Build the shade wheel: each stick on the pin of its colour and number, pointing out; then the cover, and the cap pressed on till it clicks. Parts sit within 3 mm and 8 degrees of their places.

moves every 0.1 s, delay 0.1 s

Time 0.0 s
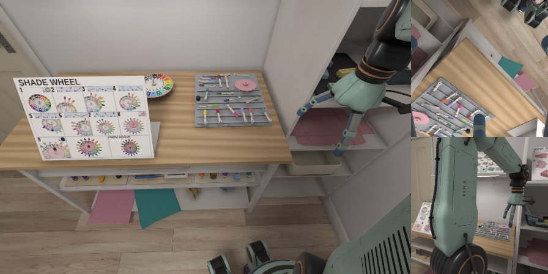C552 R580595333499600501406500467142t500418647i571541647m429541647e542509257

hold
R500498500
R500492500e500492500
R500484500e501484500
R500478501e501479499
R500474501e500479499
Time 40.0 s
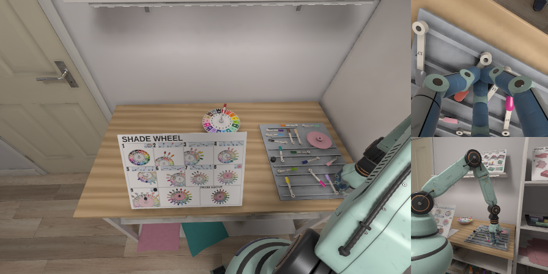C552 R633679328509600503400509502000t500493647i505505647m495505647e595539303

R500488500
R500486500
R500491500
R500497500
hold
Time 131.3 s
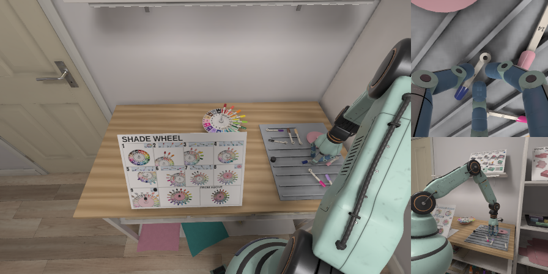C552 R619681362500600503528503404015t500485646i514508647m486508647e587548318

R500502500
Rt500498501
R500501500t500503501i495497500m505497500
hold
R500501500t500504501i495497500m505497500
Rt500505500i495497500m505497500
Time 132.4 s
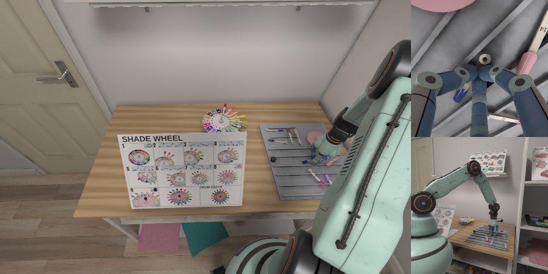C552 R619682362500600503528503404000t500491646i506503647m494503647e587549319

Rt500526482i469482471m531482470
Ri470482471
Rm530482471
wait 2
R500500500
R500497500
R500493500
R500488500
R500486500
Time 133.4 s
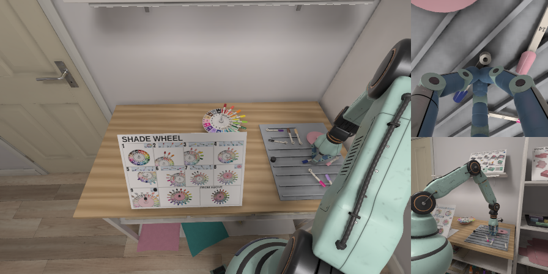C552 R619679362500600503528503404000t500492646i505504646m495504646e586547317

R500490500
hold
hold
hold
R498495500
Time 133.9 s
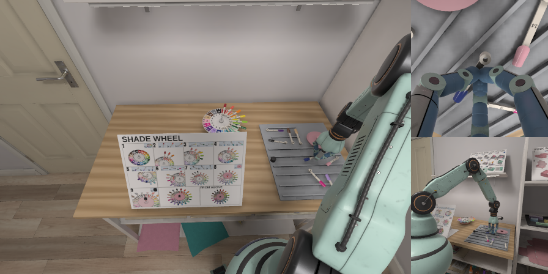C552 R619676362500600503528503404000t500492646i505504646m495504646e586545316

R494489501500498500500
R484484505500495500500
R472481510500492500500
R459481514500488500500
R451483516500486500500
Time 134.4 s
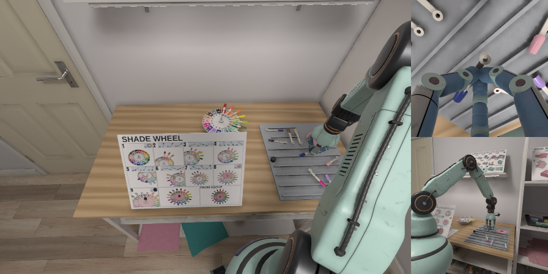C552 R607668366500600504539504408000t500492646i505504646m495504646e577539315

R446486518500484501500
R446490518500484501500
R445494518499484501500
R443495519500483501500
R444497519500483500500
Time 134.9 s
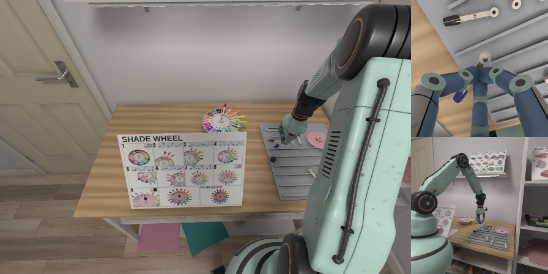C552 R577662376498600503565503424000t500492646i505504646m495504646e560535317

R444499519500484500500
R444501519500484501500
R445501519501483501500
R445502519501483501500
R445504518500484501500
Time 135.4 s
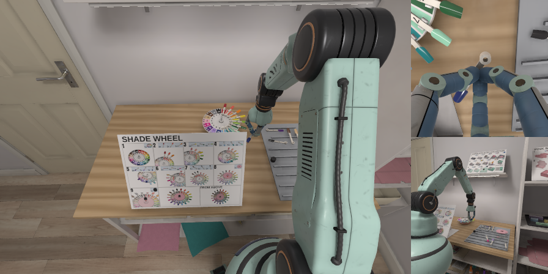C552 R543663387498600502588503452000t500492646i505504646m495504646e545539322

R445506519500484501500
R446507518501484501500
R452508516501486501500
R462509512501490501500
R476510508501493501500
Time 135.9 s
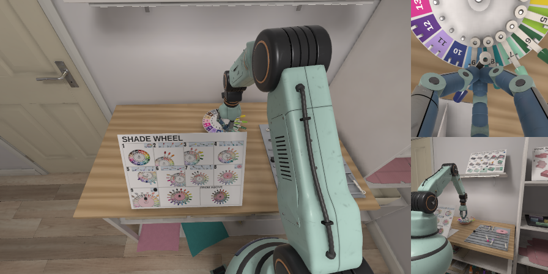C552 R517667395497600502597504475000t500492646i505504646m495504646e532547328

R487508505500496501500
R496504502
R499502500
R500500500501500500500
R500500500
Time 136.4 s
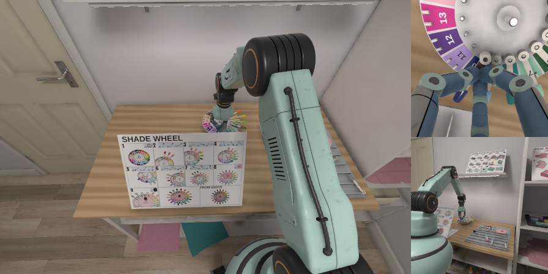C552 R515669396496600502597504477000t500492646i505504646m495504646e530550329

hold
hold
R500502500499500499500
R499503499499499498500
R499503499
R500502500
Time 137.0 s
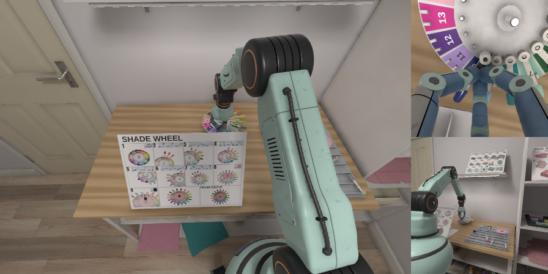C552 R515670396498600502598502478000t500492646i505504646m495504646e530551329

R500503500
R500504500
R500505500
R500506500
hold
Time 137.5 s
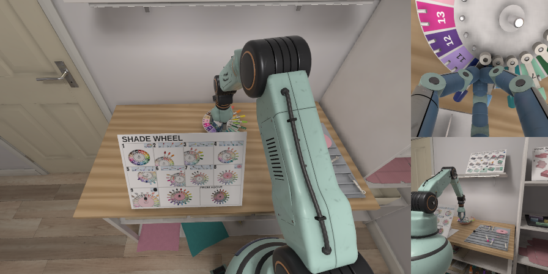C552 R515672396498600502598502478000t500492646i505504646m495504646e530552330

hold
Rt500525483i471482472m530482472
Rt500519488i478486480m522486480
Rt500505497i494495494m507495494
Rt500495501i506502500m494502500
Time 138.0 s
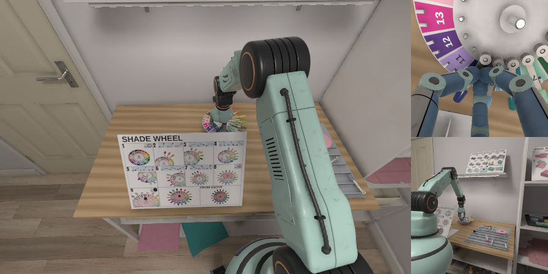C552 R515672396498600502598502478000t500492646i505504646m495504646e530552330

Rt500493501i507503501m493503501
Rt500493501
Rt500493502
Rt500498500
Rt500501500
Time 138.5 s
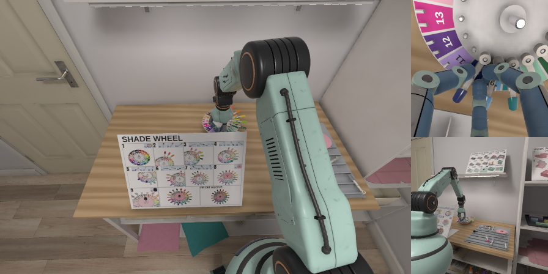C552 R515672396498600502598502478011t500484647i511506646m489507647e530552330

Ri502501501
hold
Ri503501501m498500500
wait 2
R500495500
R503489500500498500500i503502501
R513484496500490500500i501501500
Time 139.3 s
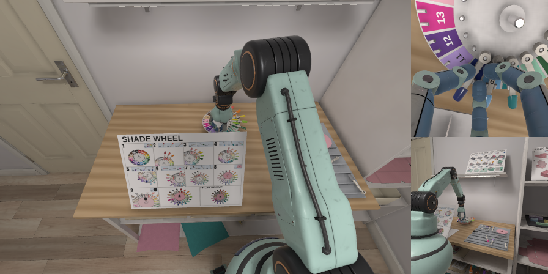C552 R515670396498600502598502479013t500486647i513507647m487507647e530550329

R524482490500480499500t500498500i501501500m499501500
R536484485500471499500
R544487482499464498500
R547490480499461498500
R548492478499460498500
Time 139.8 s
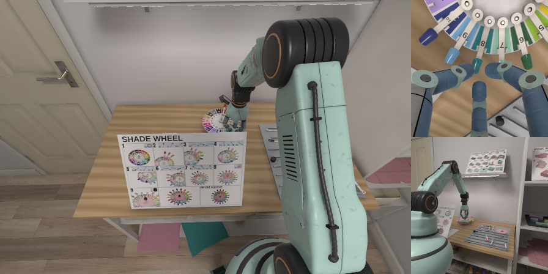C552 R535662387499600501594500535016t500484647i514508647m486508647e540540323

R547494478499461498500
R546496477499460498500
R545497476499460498500
R546497475499459498500
R545498475499460498500
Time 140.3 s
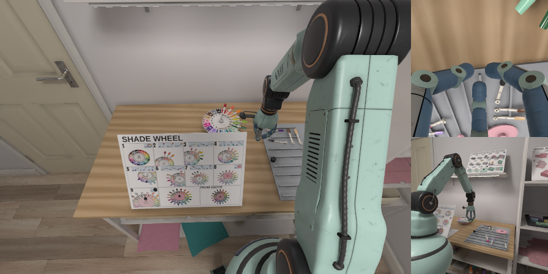C552 R561660374502600502544498590016t500484647i514508647m486508647e551532315

R545499474498459498500
R544500473498459498500
R544501472498459498500
R544502471498460497500
R543503471497460497500
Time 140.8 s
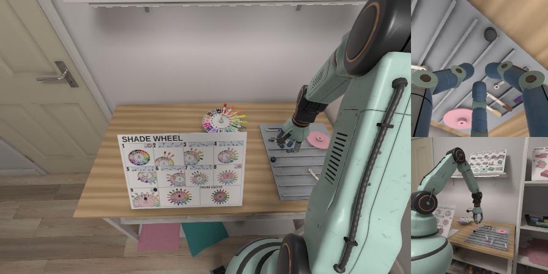C552 R586660359504600502469500595016t500484647i514508647m486508647e562528309

R542505470497459498500
R541506470497460498500
R541508469497460498500
R541509468497460498500
R540512467497461498500
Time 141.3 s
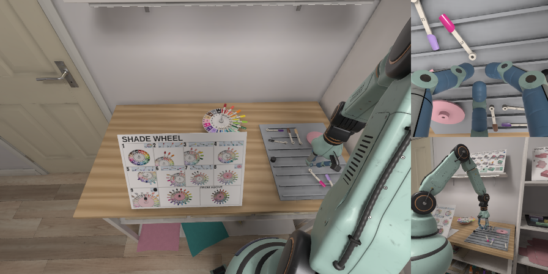C552 R609663342506600501412505546016t500484647i514508647m486508647e575528304

R537515469497463498500
R531518473497468498500
R524519479497475498500
R515516487498484498500
R507513494499492499500
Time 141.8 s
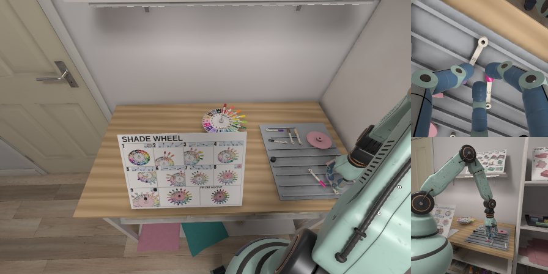C552 R624672329508600500400508495016t500484647i514508647m486508647e587533302

R502508498
hold
hold
hold
R500502500
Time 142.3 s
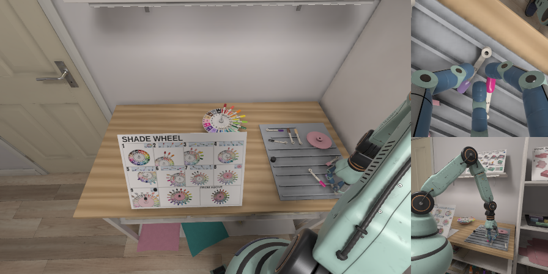C552 R625674329509600500401509493016t500484647i514508647m486508647e588534303

R500505500501500500500
R500509500
R500511499
R500509500500501500500
R500507500
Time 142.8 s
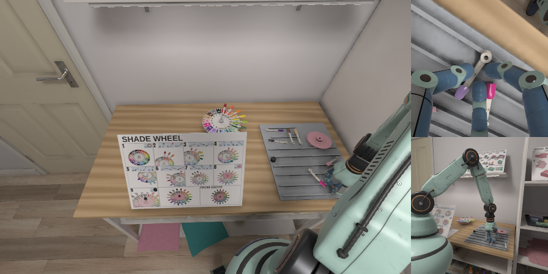C552 R625679328508600501401508493016t500484647i514508647m486508647e590537305

hold
hold
Rt500505500i495497500m504498500
hold
Rt500505500i495497500m504498500
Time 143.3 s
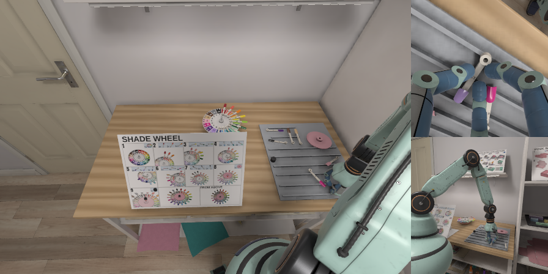C552 R625680328509600501401509494009t500488647i510506647m489506647e591538305

Rt500505500i495497500m505497500
Rt500505500i495497500
Rt500505500i495497500m505497500
Ri497498499
Rt500511494i485491490m514491491
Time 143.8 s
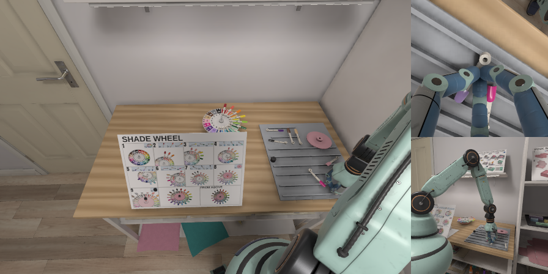C552 R625679328509600501401509494000t500493647i507504648m493505648e591538305

Rt500521487i473484478m526484479
Rt500528480i466479467m533480468
Ri467479468m532480469
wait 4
R500497500
R500493500
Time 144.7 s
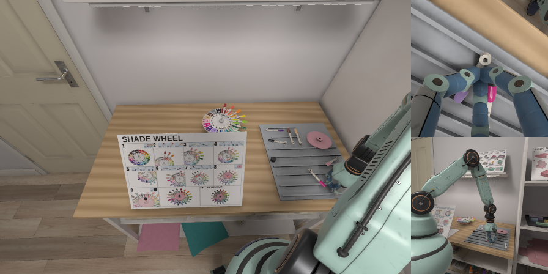C552 R625679328509600501401509494000t500493647i505504647m495505647e590537305

R500489500
R500486500
R500490500
hold
R500500500
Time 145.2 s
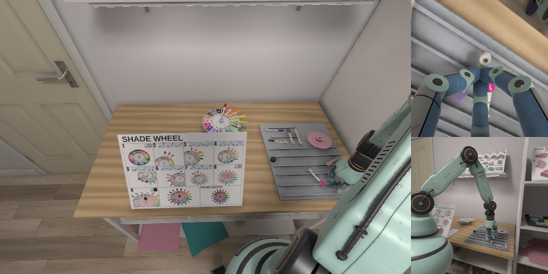C552 R625674328509600501401509494000t500493647i505504647m495505647e588534303

hold
R499499500
R498495501500502500500
R495489503501505500500
R486484508501513501500
R476481514502522501500
R466481521503532501500
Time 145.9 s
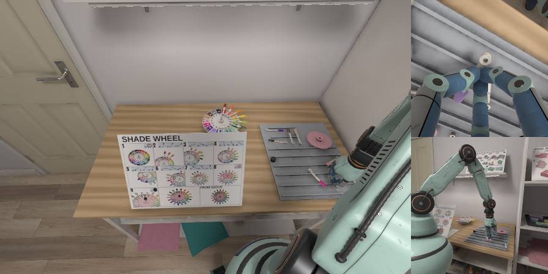C552 R620669331508600501401508508000t500493647i505504647m495505647e581529301

R459483526503539502500
R456487527503541503500
R455489528503543503500
R454492527503544503500
R454494527503543503500
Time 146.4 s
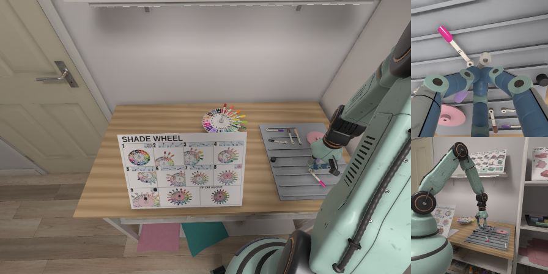C552 R595660346506600501439502579000t500493647i505504647m495505647e566525303

R454495528503543503500
R455496528502543503500
R455498528502544504500
R454499529502544504500
R454500529502543503500
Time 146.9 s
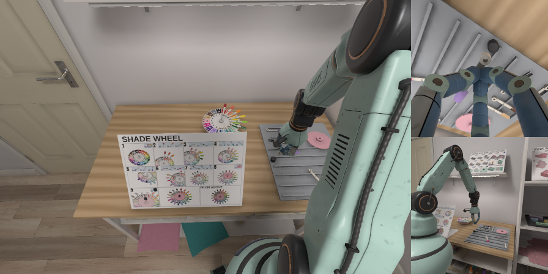C552 R569658362502600502517498598000t500493647i505504647m495505647e555527308

R454501528501544503500
R455502528501544503500
R454502528501544504500
R454503528501543504500
R455504528501543503500
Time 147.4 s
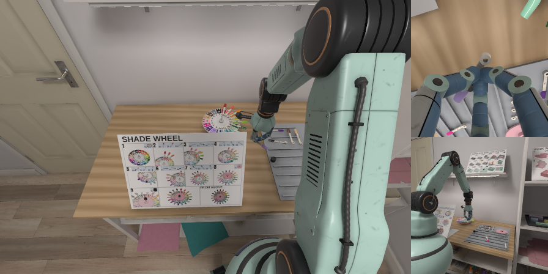C552 R544659377499600502585500553000t500493647i505504647m495505647e544533316

R455506528500543503500
R454507528500544504500
R455508527500543504500
R457510527500542503500
R463512523500536503500
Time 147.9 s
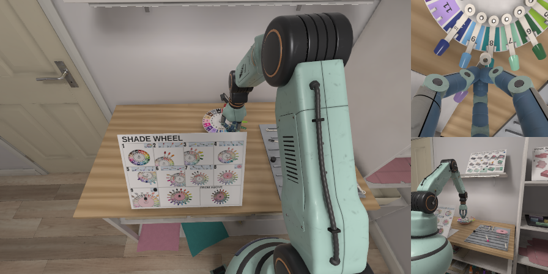C552 R519663392496600503597505475000t500493647i505504647m495505647e533543325

R469513519500530503500
R481512512500519502500
R490511506500510501500
R496506502
hold
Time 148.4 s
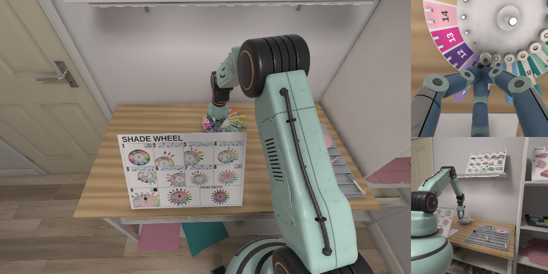C552 R509669398494600504584507446000t500493647i505504647m495505647e528551329

hold
R501502500501500500500
R501504500
R500504500501500501500
R500503500
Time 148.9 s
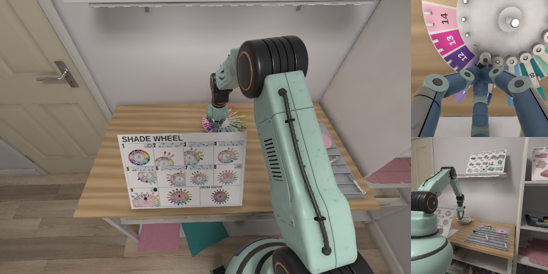C552 R509670398494600505584508446000t500493647i505504647m495505647e528551330

R501502500
R500503500
R500505500
R500507500
hold
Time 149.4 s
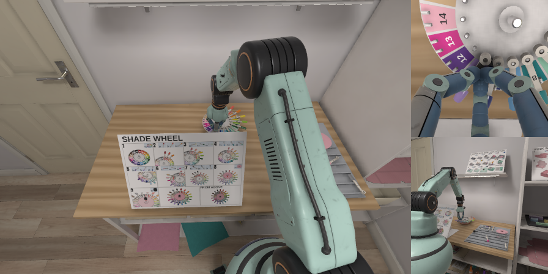C552 R509672398493600505584508446000t500493647i505505647m495505647e528552330

hold
Ri468480469m531480470
Rt500520487i476484479m524485480
Rt500505495i493494493m507494493
Rt500494499i506502499m495502499
Rt500493500i507503500m493503500
Rt500493501
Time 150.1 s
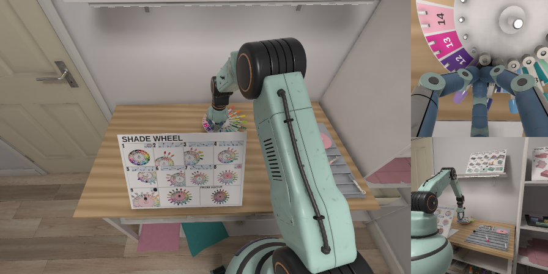C552 R509672398493600505584508446004t500490645i508505646m492505645e528552330

Rt500494501
Rt500498501i504501501
Rt500501500i504501501m498500501
Ri504502501
Ri504502502
Ri504502502
Ri505502502
R500500501m498499501
R501495501
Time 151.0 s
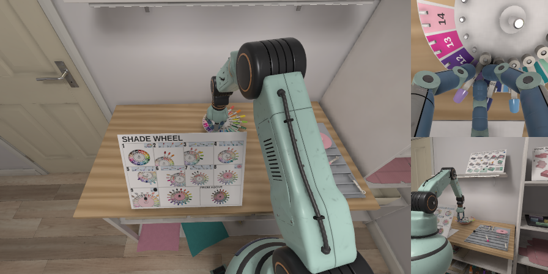C552 R509672398494600505584508446011t500486647i511506646m488508647e528552330

R503489501500498499500i506502502
R514485502500488499500i503501502m499499500
R528484503499476498500t500498500i501501500m499501499
R541487505499466498500i499500499
R548491506499460498500
